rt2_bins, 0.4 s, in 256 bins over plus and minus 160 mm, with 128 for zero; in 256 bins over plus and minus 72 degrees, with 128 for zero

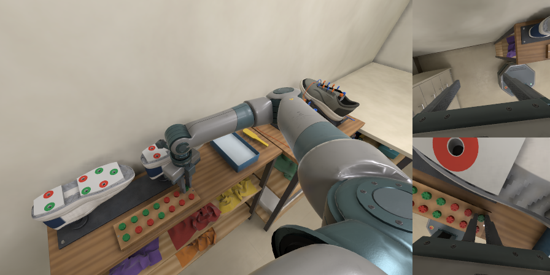R 482 -188 26, 0 0 -100, 29 -96 0, 20. L 427 533 295, 0 0 -100, 0 -100 0, 128. Base. Head -33 44. Camera 123 -44 654, 60 -40 -69, -55 -83 0

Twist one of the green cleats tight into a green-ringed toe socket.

0 131 110 192 128 128 145 255 128 128 128 128 128 128 0 128 128 128 128 128
